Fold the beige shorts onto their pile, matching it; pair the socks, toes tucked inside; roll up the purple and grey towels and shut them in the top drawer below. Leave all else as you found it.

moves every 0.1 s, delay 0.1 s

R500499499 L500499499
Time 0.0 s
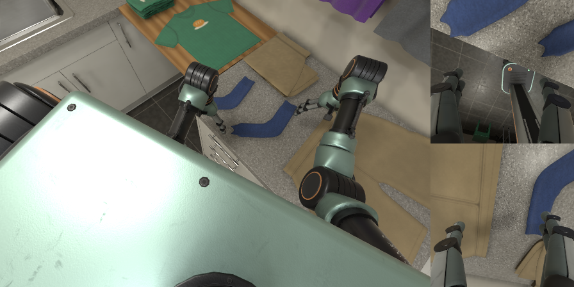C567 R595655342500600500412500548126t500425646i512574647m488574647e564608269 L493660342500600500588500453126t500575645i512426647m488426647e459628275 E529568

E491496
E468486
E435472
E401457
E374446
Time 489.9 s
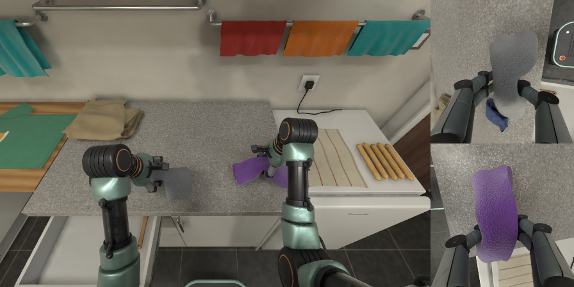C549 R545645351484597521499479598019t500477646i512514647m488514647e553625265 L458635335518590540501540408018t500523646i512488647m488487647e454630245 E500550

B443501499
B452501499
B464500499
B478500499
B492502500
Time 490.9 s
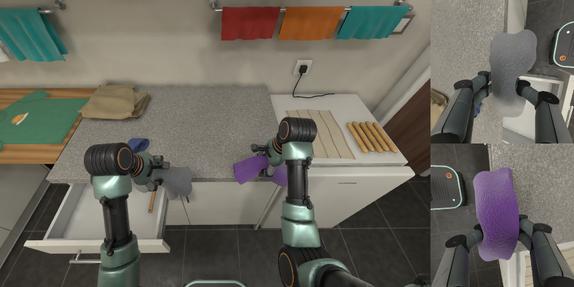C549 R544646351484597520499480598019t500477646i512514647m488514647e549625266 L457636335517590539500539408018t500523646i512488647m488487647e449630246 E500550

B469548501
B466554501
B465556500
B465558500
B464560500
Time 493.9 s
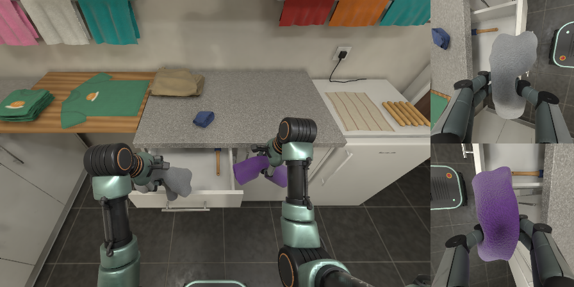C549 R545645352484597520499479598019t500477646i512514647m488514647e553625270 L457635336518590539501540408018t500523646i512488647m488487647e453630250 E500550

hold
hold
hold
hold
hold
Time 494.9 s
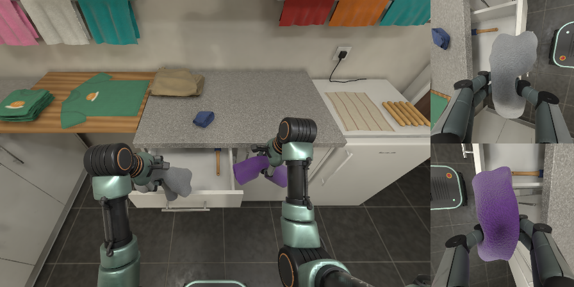C549 R545645352484597520499479598019t500477646i512514647m488514647e553625270 L457635336518590539501540408018t500523646i512488647m488487647e453630250 E500550

hold
hold
hold
hold
hold
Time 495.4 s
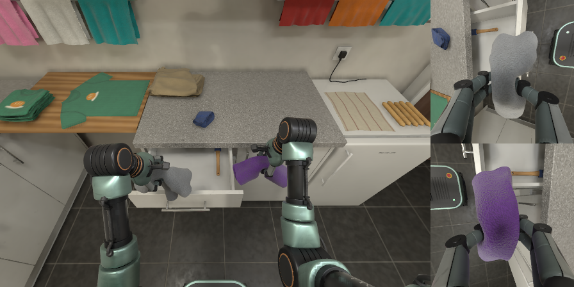C549 R545645352484597520499479598019t500477646i512514647m488514647e553625270 L457635336518590539501540408018t500523646i512488647m488487647e453630250 E500550

hold
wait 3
L500500498
L500503497
L500506495499500501500
L500510493498500501500
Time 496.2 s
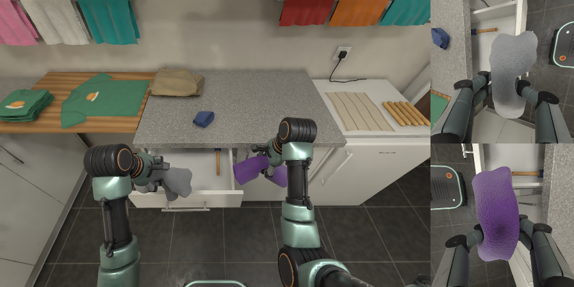C549 R545645352484597520499479598019t500477646i512514647m488514647e553625270 L457636336518590539500540408018t500523646i512488647m488487647e454630248 E500550

L500514491497499501500
L499516491497499501500
L499517491497499501500
L499516493497499501500
L500517494497499501500
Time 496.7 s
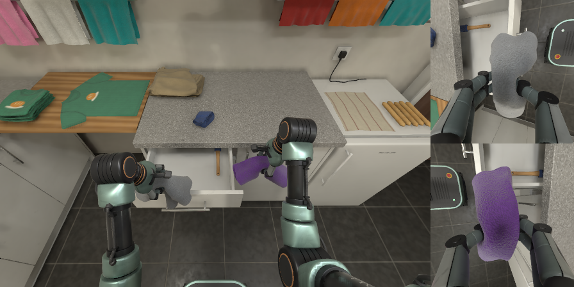C549 R545645352484597520499479598019t500477646i512514647m488514647e553625270 L457645332516592535501535406018t500523646i512488647m488487647e455630243 E500550

L500517496497500501500
L500517497496500501500
L500517498496500501500
L500517499496500501500
L500518500497500501500
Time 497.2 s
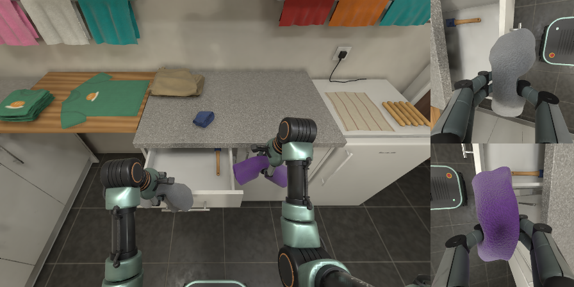C549 R545645352484597520499479598019t500477646i512514647m488514647e553625270 L457655330514595528501528404018t500523646i512488647m488487647e455630241 E500550

L500517501497499501500
L500517501496499501500
L500516502496500502500
L500517504496500502500
L501516506496500502500
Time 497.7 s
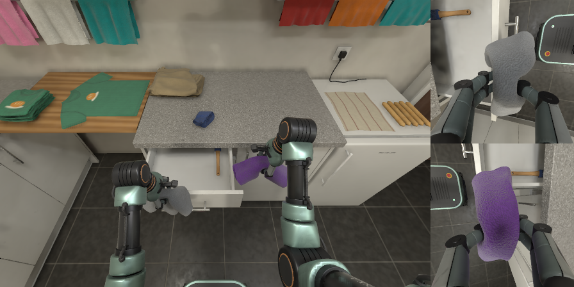C549 R545645352484597520499479598019t500477646i512514647m488514647e553625270 L457664332511597522501522402018t500523646i512488647m488487647e455630243 E500550

L500514508497499501500
L500512511497499501500
L500510513498500502500
L500509515498500502500
L500508515498500502500
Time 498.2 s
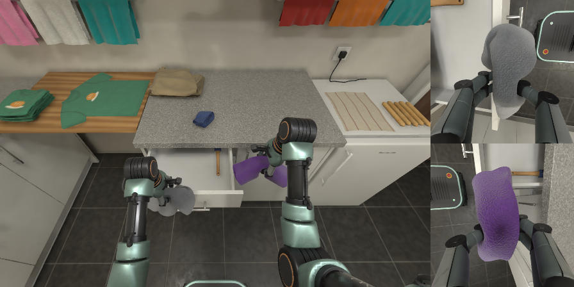C549 R545645352484597520499479598019t500477646i512514647m488514647e553625270 L457671337509598516501516401018t500523646i512488647m488487647e455630251 E500550

L500506516498499502500
L501505516497500501500
L500504517497500501500
L500504518498500501500
L500503517498500501500
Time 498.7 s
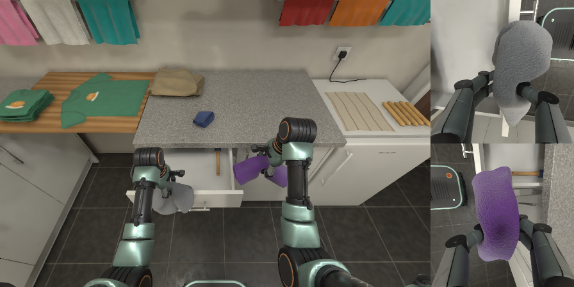C549 R545645352484597520499479598019t500477646i512514647m488514647e553625270 L457675346506599511501511401018t500523646i512488647m488488647e454627262 E500550

L500501513
L500499509499500500500
hold
hold
hold
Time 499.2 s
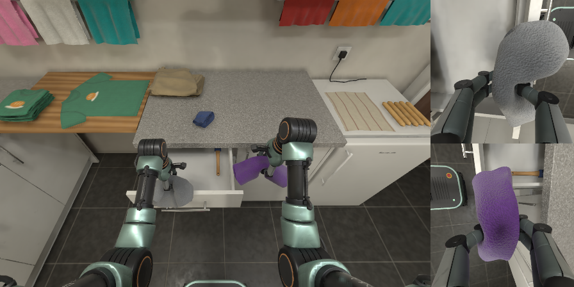C549 R545645352484597520499479598019t500477646i512514647m488514647e553625269 L457675352505599509501509400018t500523646i512488647m488487647e453626267 E500550

hold
hold
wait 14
L500500503
L500500507499500501500
L500501510
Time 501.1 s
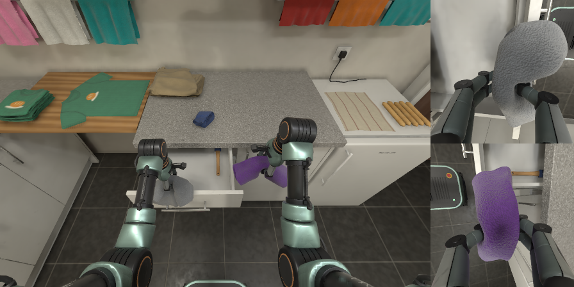C549 R545645352484597520499479598019t500477646i512514647m488514647e553625270 L457676353505599509501509400017t500523646i512488647m488487647e453625269 E500550

L500502512499500500500
L499503513499500500500
L499504514499500500500
L500505513499500500500
L500506512499500500500
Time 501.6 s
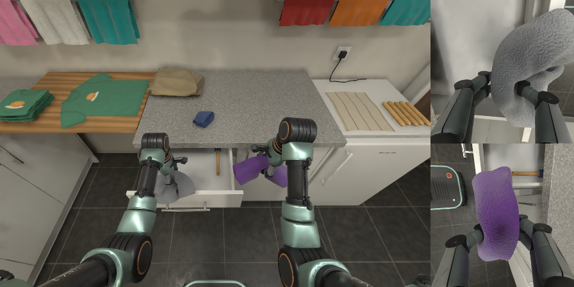C549 R545645352484597520499479598019t500477646i512514647m488514647e553625269 L457678359505600506501506400017t500522646i512488647m488487647e452622277 E500550

L500507512499500500500
L500508510499500500500
L500509509499500500500
L500511508
L500511507499500500500
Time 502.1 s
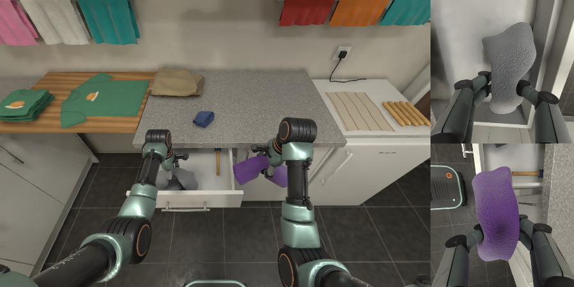C549 R545645352484597520499479598019t500477646i512514647m488514647e553625269 L457683365505600503501503400017t500522646i512488647m488487647e451617284 E500550

L500512505
L500513503499500500500
L500514501
L500513499499500500500
L500512499
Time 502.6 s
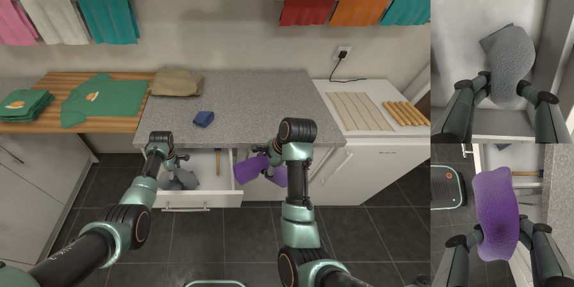C549 R545645352484597520499479598019t500477646i512514647m488514647e553625269 L457690368505600501501501400017t500522646i512488647m488488647e450614289 E500550

L500510499499500500500
L500508499
hold
hold
hold
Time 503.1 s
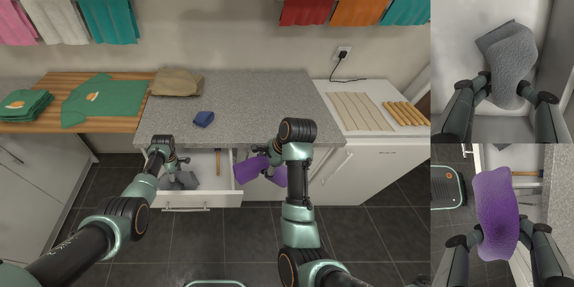C549 R545645352484597520499479598019t500477646i512514647m488514647e553625269 L457695368505600500501500400017t500522646i512488647m488488647e450612292 E500550

hold
L500501498
L500503498
L500506498
L500507497
L500507496
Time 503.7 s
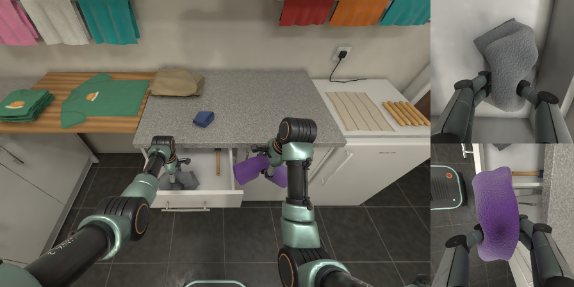C549 R545645352484597520499479598019t500477646i512514647m488514647e553625269 L457697368505600500501500400017t500522646i512488647m488488647e450611292 E500550

L499507496
L499507496499500500500
L500507496
L500507495498500500500
L500508493498500500500
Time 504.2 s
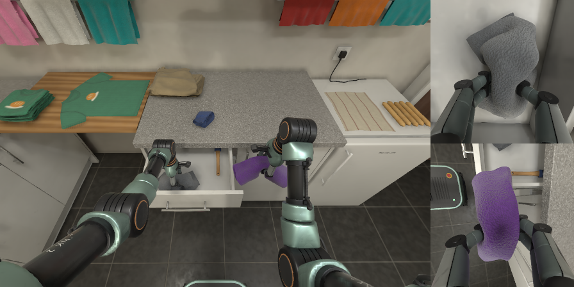C549 R545645352484597520499479598019t500477646i512514647m488514647e553625269 L457701366505600499501499400017t500522646i512488647m488488647e449610294 E500550

L500506494498500500500
L500506492498500500500
L500506492498500500500
L500506492
L499506492498500499500
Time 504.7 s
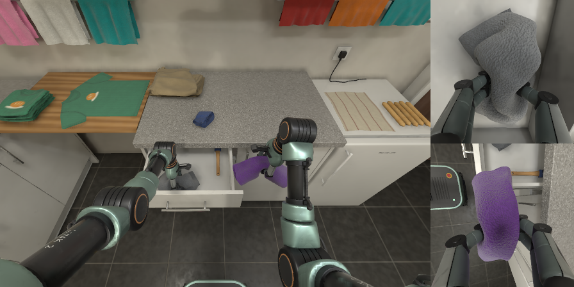C549 R545645352484597521499479598019t500477646i512514647m488514647e552625270 L457703365505600496501496400016t500522646i512489647m488489645e449607297 E500550

hold
hold
hold
L499501494499499499500
L497496495500499498500
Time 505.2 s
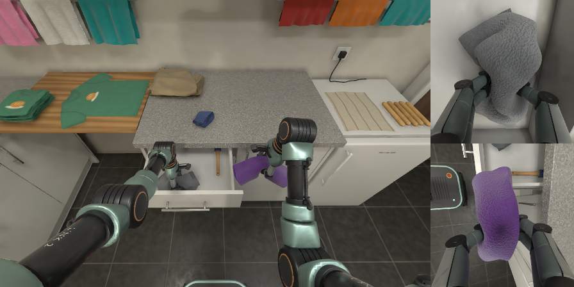C549 R545645352484597520499479598019t500477646i512514647m488514647e552625270 L457703365505600496501496400015t500522646i512489646m488489645e449608297 E500550

L496489497502500496500
L495482499503500496500
L496477500503500496500
L497477500503500496500
L497479499503500495500
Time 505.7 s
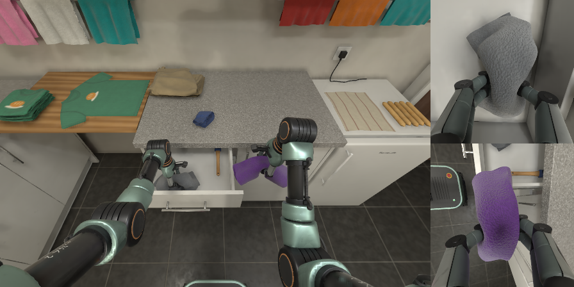C549 R545645352484597520499479598019t500477646i512514647m488514647e553625269 L455696365511599500501500400016t500522646i512489647m488488646e447616288 E500550

L496480499502500495500
L497481499501500494500
L497481499501500493500
L496480499501500493500
L497479499502500493500
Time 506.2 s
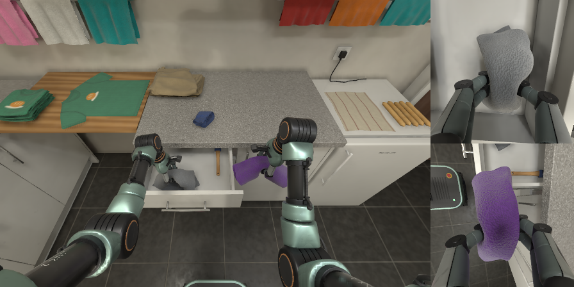C549 R545645352484597520499479598019t500477646i512514647m488514647e553625269 L454686365522598504502503400016t500522646i512489647m488488646e442618283 E500550

L497478498502501492500
L497479497501501492500
L497478498501500493500
L497478498501500493500
L497478498501501494500
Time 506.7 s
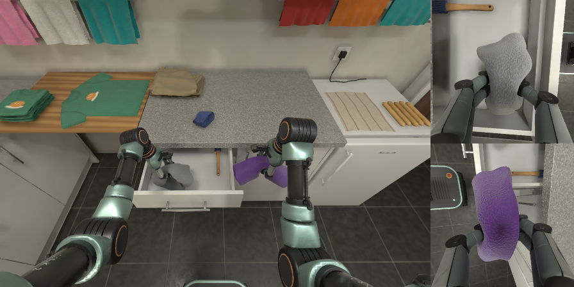C549 R545645352484597520499479598019t500477646i512514647m488514647e553625269 L452675365534594506502506400016t500521646i512489647m488488646e436619281 E500550

L497479498501501494500
L498482498501500495500
L499488498500500496500
L500493498
hold
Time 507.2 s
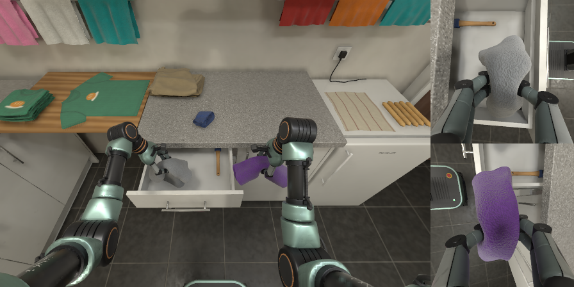C549 R545645352484597520499479598019t500477646i512514647m488514647e553625269 L451667364542590507501507400016t500521646i512489647m488488646e432619281 E500550

hold
hold
hold
hold
hold
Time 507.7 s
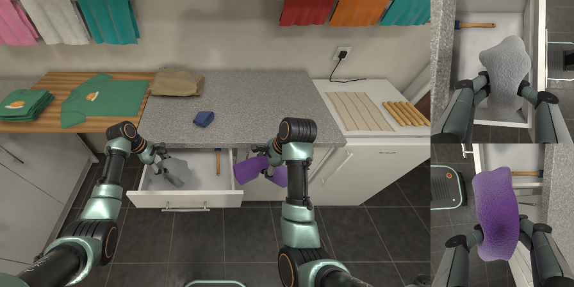C549 R545645352484597520499479598019t500477646i512514647m488514647e553625269 L451667364542590507501507400016t500521646i512489647m488488646e432619280 E500550

hold
hold
hold
hold
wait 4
R504499498500500502500 L500493499
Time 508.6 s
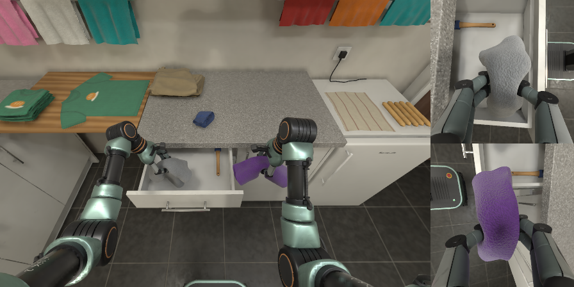C549 R545645352484597520499479598019t500477646i512514647m488514647e553625269 L451667364542590507501507400016t500521646i512489647m488488646e432619281 E500550

R508499498499499504500 L500486499501500501500
R513500499498499506500 L500480498
R516499499498499508500 L500476497501500501500
R517499499497498509500 L499475497502500501500
R516499498497498509500 L499477497502500502500
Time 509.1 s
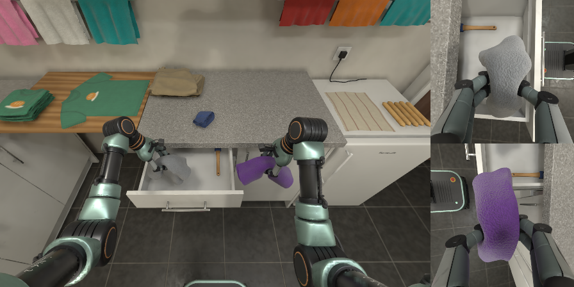C549 R550645352475595517499482598019t500477646i512514647m488514647e568625271 L451659364541591508501509400016t500521646i512489647m488488646e431619280 E500550

R515499498497498509500 L498479496
R514500498498499510500 L498479496501500501500
R514499499498499510500 L498481494502500502500
R514500498498499509500 L498483493
R514499498498499509500 L497483491501500502500
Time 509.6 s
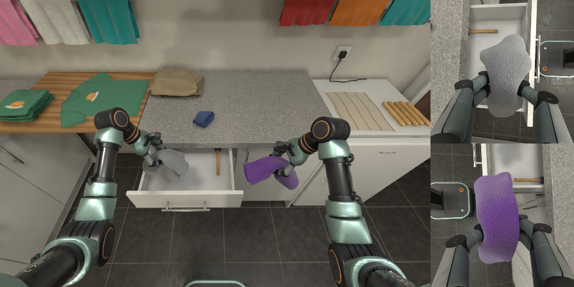C549 R557645352459591512499487599020t500477646i512514647m488514647e585622271 L450649362538592511501512401016t500521646i512489647m488488646e430619279 E500550

R514499498498499509500 L497484489501500502500
R513499498498499509500 L496485487501500502500
R512499498498499509500 L496487486501500502500
R510499498499499507500 L497490488
R507499499499499505500 L498494492501500501500
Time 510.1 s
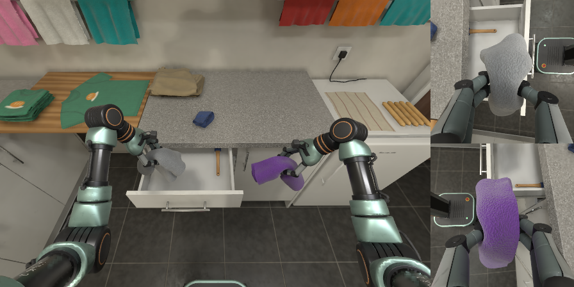C549 R564645351445583507499491600020t500477646i512514647m488514647e596618270 L448641356534593513501514401016t500521646i512489647m488488646e428621276 E500550

R503499499 L498497495
R500499500500500501500
hold
hold
R500498498 L500498499
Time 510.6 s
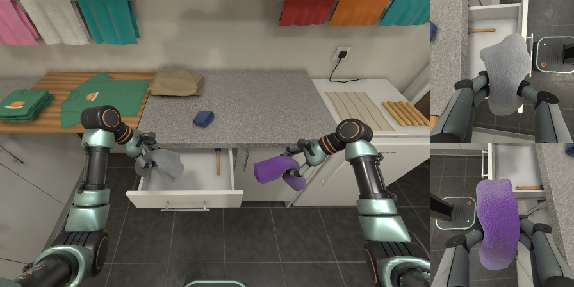C549 R565645351442581506499491600020t500477646i512514647m488514647e597617270 L448640355534593514501514401016t500521646i512489647m488488646e427621275 E500550

hold
hold
hold
B501505500
B502514500
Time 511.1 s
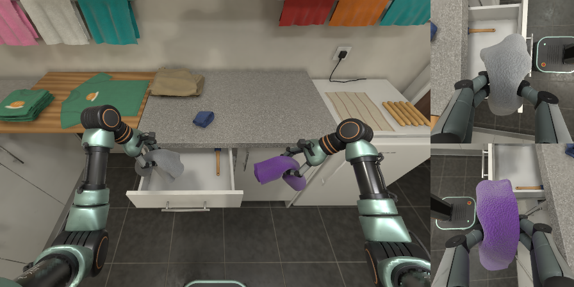C549 R565645351442581507499491600020t500477646i512514647m488514647e597617270 L448640355534593514501514401016t500521646i512489647m488488646e427621276 E500550

B504526500
B505537500
B507546500
B508555500
B509561500
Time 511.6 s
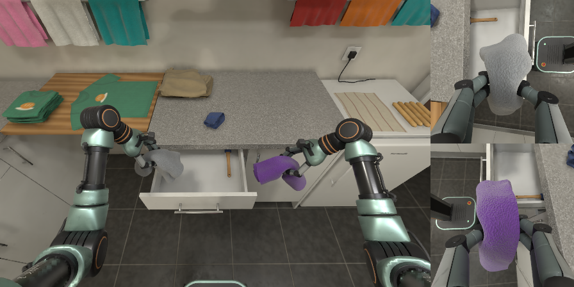C549 R564645351442581507499491600020t500477646i512514647m488514647e597617270 L447640355534593514501514401016t500521646i512489647m488488646e426621276 E500550

B510566500
B510569500
B510568500
R499499499 B510567500
B510566500
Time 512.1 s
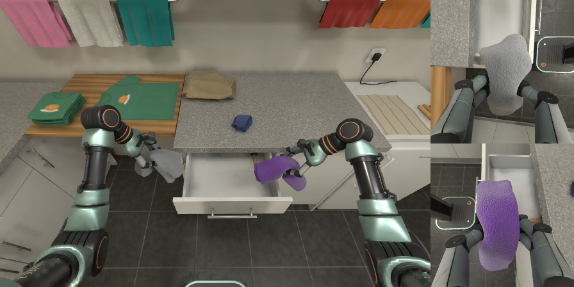C549 R565645351442582507499491600020t500477646i512514647m488514647e601617270 L448640355534593514501514401016t500521646i512489647m488488646e431621275 E500550

B508559500
B507552500
B507544500
B505534500
B503524500
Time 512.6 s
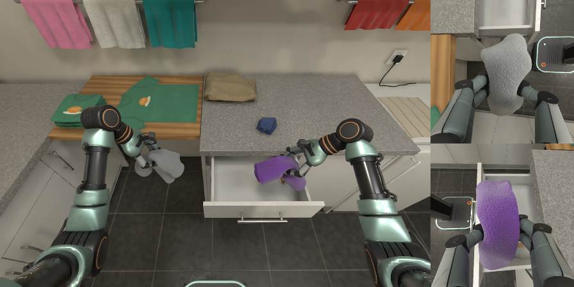C549 R565645351443582507499491600020t500477646i512514647m488514647e599617270 L448640355534593514501514401016t500521646i512489647m488488646e429621276 E500550

B502513500
hold
hold
hold
hold
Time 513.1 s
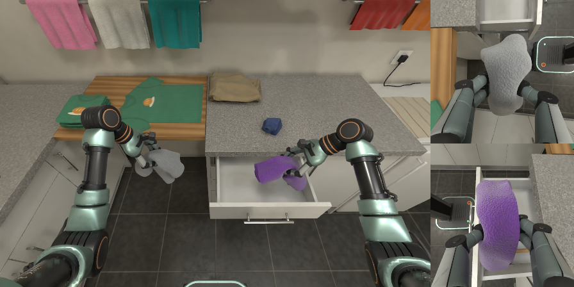C549 R565645351442581507499491600020t500477646i512514647m488514647e597617270 L448640355534593514501514401016t500521646i512489647m488488646e426621276 E500550

hold
hold
hold
hold
hold
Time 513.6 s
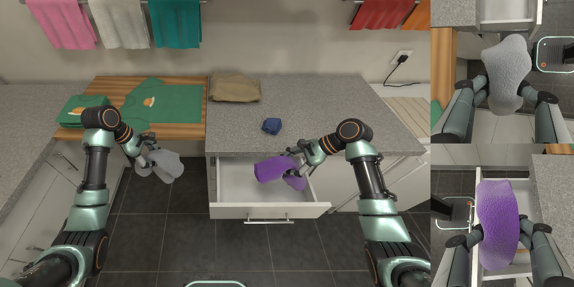C549 R565645351442582507499491600020t500477646i512514647m488514647e598617270 L448640355534593514501514401016t500521646i512489647m488488646e427621276 E500550

hold
hold
hold
hold
hold
